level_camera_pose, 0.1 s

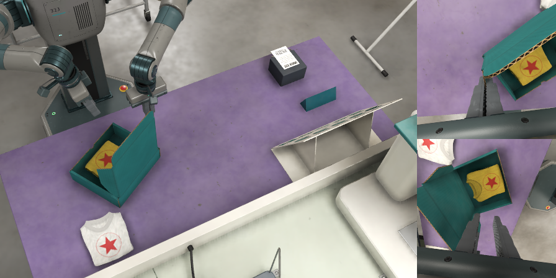R -338 1300 968, 21 97 11, -49 1 87, 29. L -171 1438 1034, 0 100 -1, -86 0 -51, 2. Base. Camera 1669, 2 84 55, 100 -2 0
R415825492521597511451501587029 L457860509500600499414500449002 B500500500

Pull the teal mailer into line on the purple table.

R417824492523597512455500589029 L458860510500600500408501462000
